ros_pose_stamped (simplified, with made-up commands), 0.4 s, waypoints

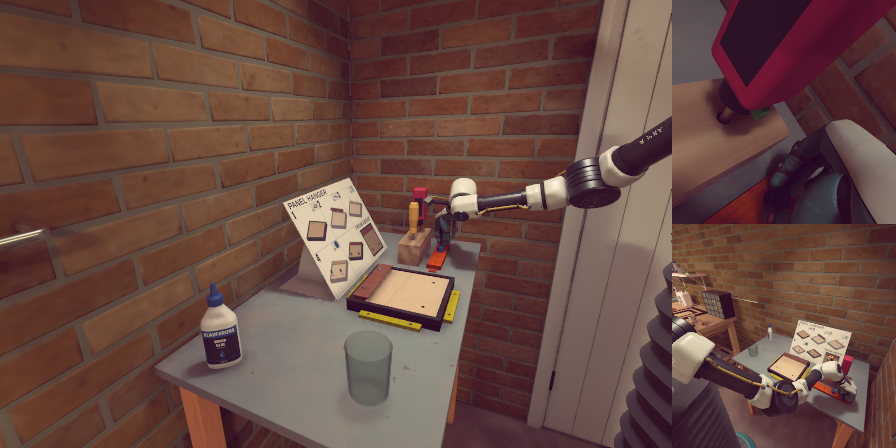R 343 -726 35, 0 0 -100, 17 -99 0, 14, tips 16 29 124, 21 58 125, 3 58 125, -12 53 121, -28 55 110. Base. Camera 578 384 448, 12 -95 -30, -99 -12 -4
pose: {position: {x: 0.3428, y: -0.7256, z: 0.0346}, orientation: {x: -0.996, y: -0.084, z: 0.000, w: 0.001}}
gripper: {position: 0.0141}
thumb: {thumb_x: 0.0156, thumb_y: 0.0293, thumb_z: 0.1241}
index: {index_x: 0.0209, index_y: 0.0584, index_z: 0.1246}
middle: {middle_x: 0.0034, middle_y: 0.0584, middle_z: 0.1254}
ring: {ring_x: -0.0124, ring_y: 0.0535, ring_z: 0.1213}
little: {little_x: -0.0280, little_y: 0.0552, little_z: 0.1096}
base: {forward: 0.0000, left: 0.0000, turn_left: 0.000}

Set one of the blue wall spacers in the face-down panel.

pose: {position: {x: 0.3432, y: -0.7238, z: 0.0578}, orientation: {x: -0.996, y: -0.084, z: -0.001, w: 0.002}}
gripper: {position: 0.0005}
thumb: {thumb_x: 0.0156, thumb_y: 0.0403, thumb_z: 0.1211}
index: {index_x: 0.0206, index_y: 0.0525, index_z: 0.1226}
middle: {middle_x: 0.0043, middle_y: 0.0529, middle_z: 0.1235}
ring: {ring_x: -0.0124, ring_y: 0.0534, ring_z: 0.1213}
little: {little_x: -0.0280, little_y: 0.0551, little_z: 0.1096}
base: {forward: -0.0002, left: -0.0001, turn_left: 0.000}
